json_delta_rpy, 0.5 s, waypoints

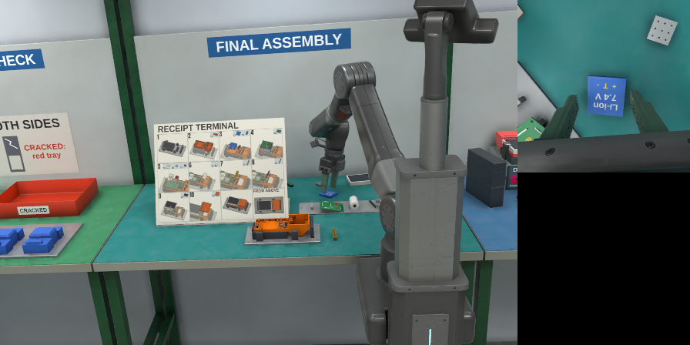R 644 180 33, -1 17 -99, 85 -52 -10, 62. Base. Camera -1277 261 840, 93 8 -36, 6 -100 -7

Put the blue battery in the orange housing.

{"arm": {"position": {"x": -0.2, "y": 0.4, "z": 0.4}, "rotation": {"roll": -9.6, "pitch": -0.6, "yaw": -7.5}}}
